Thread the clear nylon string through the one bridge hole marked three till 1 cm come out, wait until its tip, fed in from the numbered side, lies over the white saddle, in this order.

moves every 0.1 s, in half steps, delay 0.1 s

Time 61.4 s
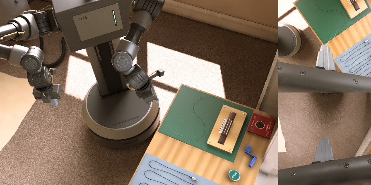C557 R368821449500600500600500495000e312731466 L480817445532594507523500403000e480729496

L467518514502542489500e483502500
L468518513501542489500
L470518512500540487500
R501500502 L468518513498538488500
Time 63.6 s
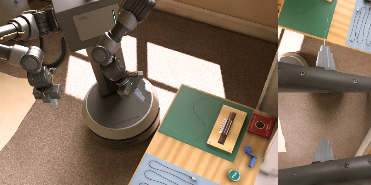C557 R368821449500600500600500495000e312731466 L465825451546587480460500408000e471728496

L496494501
hold
L496494501
L495494504
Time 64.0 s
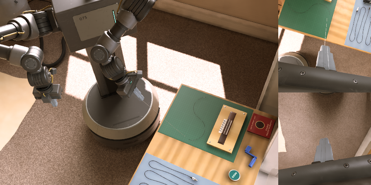C557 R368821449500600500600500495000e312731466 L464825451546587480460500408000e470728497

L495494504
L493494504
L493492504
hold
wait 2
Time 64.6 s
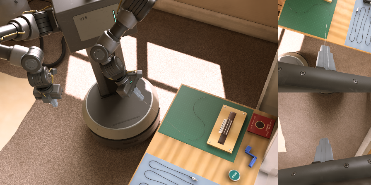C557 R368821449500600500600500495000e312731466 L464824452546586480461500408000e470728497

L491494503
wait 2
L491492505
L489490506
L489488506
L487488506
L487486506
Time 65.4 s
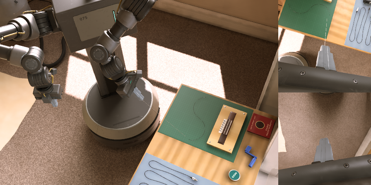C557 R368822449500600500600500495000e312731466 L464824451546586480461500408000e470727497

L486486507
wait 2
L489484504
L492478503
L498472501
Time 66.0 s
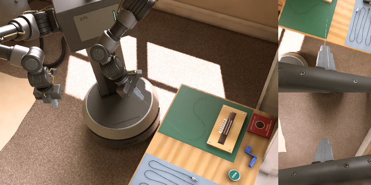C557 R368822449500600500600500495000e312731466 L464823451547586481461501408000e470727497

L502470499
L506466498
L506464498
L506464498
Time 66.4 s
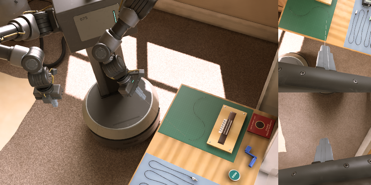C557 R368822449499600500600501495000e312731466 L467821450546586481461501408000e472726498

L506464498
L502466499
L498470501
L491474503
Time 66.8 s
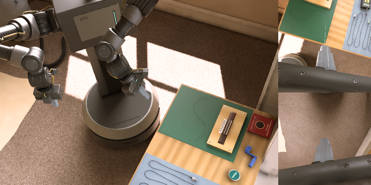C557 R369822449499600500600501495000e312731466 L471818449546587481461501408000e474724499

hold
hold
hold
L493474504
L502468499
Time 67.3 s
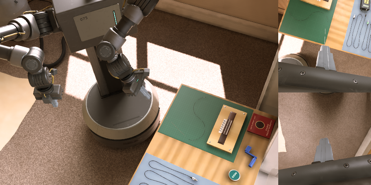C557 R369822448499600500600501495000e312731466 L472817448546587481461501408000e475724500

L513460495499500503500
L516458492501500504500
L520456491503500509500
L522456490505500513500
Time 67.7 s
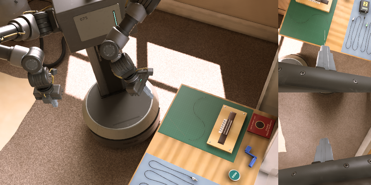C557 R368822449499600500600501495000e312731466 L476814446545587481461501408000e478722501

L522456490503500516500
L522456490505502513500
L524456490505502513500
L524456490505500515500e529486517
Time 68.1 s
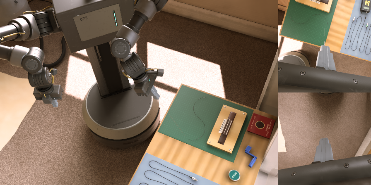C557 R369822448499600500600501495000e312731466 L483810443538591485461501408000e487721502

L520458491503500514500
L515460495502500512500
L504466501
hold
